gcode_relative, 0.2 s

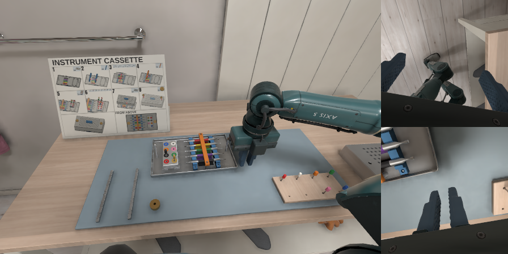R 359 -296 901, 0 0 -100, -24 -97 0, 14. L 287 422 982, 0 1 -100, 79 -62 0, 110. Base. Camera 108 -31 1310, 71 -27 -65, -35 -94 0

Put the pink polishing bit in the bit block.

M100 (base) -4.1 -13.7 -0.1
